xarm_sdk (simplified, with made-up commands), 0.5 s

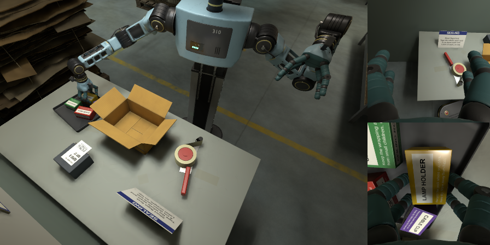R 298 -628 46, 0 -1 -100, -100 2 0, 51, tips 19 -33 131, 19 34 131, -19 34 131, -19 -33 131. L 351 358 508, 81 -26 -53, -27 -96 6, 112, tips 19 66 131, 19 -66 131, -19 -66 131, -19 66 131. Base. Camera 930 145 914, -59 -17 -79, -32 95 4
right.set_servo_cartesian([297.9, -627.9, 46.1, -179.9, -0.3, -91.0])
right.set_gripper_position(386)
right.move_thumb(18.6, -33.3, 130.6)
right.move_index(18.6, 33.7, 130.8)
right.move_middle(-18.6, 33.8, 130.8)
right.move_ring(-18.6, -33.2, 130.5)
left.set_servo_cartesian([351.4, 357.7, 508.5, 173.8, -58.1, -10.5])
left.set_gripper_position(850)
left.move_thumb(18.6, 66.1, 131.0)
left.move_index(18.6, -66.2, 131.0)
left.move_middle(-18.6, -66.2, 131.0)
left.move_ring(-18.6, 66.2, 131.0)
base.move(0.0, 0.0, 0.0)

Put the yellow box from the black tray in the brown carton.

right.set_servo_cartesian([300.2, -626.8, 99.8, -179.5, 0.1, -87.9])
right.set_gripper_position(262)
right.move_thumb(18.6, -20.7, 128.7)
right.move_index(18.6, 14.1, 126.9)
right.move_middle(-18.6, 14.2, 126.9)
right.move_ring(-18.6, -13.6, 126.7)
left.set_servo_cartesian([351.2, 357.7, 508.5, 173.8, -58.1, -10.5])
base.move(-0.1, -0.2, 0.0)
